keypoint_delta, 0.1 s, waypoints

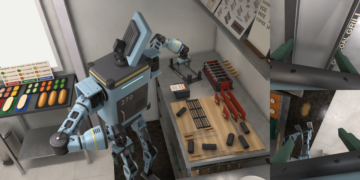R -207 1203 938, 0 100 0, -76 0 -65, 110. L 293 1309 1955, -1 100 2, -92 0 -38, 99. Base. Camera 1337, -7 61 79, 99 12 0

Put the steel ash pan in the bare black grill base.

R500500501499501499499500499 L500502500493500496507500505
